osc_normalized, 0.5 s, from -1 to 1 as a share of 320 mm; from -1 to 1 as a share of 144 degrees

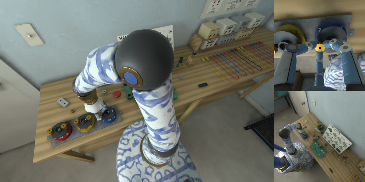R 332 215 79, 1 0 -100, -58 -82 -1, 18, tips 0 -16 145, 16 9 146, -14 9 145. Base. Head -22 55. Camera 7 124 675, 53 -21 -82, -37 -93 0

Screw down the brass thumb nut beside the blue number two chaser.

[-0.002, 0.001, 0.005, 0.001, 0.000, 0.008, 0.72, 0.000, -0.054, 0.027, 0.088, 0.045, 0.056, -0.077, 0.044, 0.051, 0.000, 0.000, 0.000, 0.000, 0.000]
